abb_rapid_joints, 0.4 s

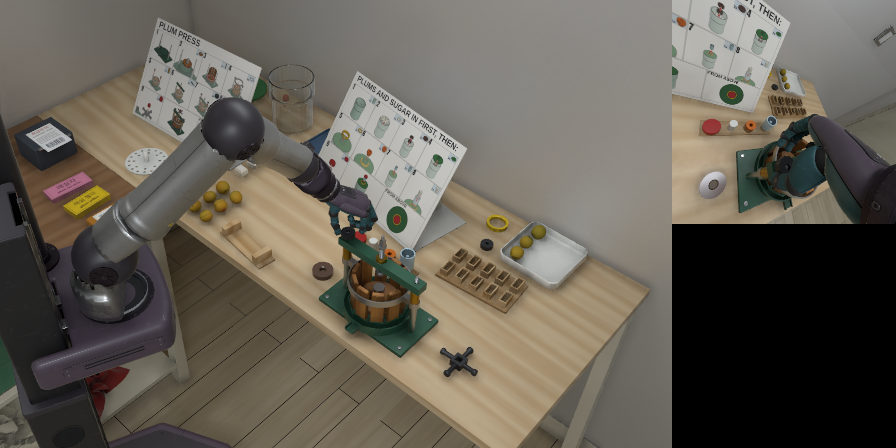R joints 16 45 38 105 85 -37 -78, 590 81 193, -1 0 -100, 97 -26 -1, 38, tips 12 18 125, 24 70 125, 6 71 126, -10 41 66, -21 39 60. Torso joints 747. Base. Camera 7 -1048 1391, 32 66 -68, 90 -43 1
MoveAbsJ [16.2,44.5,37.8,104.8,84.9,-36.6,-77.9], vmax, fine, tool0;
g_MoveTo 38.1;
Set_thumb [11.7,17.6,124.8];
Set_index [23.7,70.3,125.4];
Set_middle [6.2,70.9,125.6];
Set_ring [-9.9,40.6,65.7];
Set_little [-20.9,38.9,59.9];
Set_torso [747.2];
Set_base [0.0,0.0,0.0];

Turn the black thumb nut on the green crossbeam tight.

MoveAbsJ [18.3,40.8,37.5,111.6,80.5,-35.0,-72.0], vmax, fine, tool0;
g_MoveTo 32.5;
Set_thumb [15.5,23.5,124.6];
Set_index [23.7,69.9,125.6];
Set_middle [7.0,70.3,125.1];
Set_ring [-10.0,40.6,64.9];
Set_little [-20.7,38.9,60.1];
Set_base [0.3,0.3,0.1];
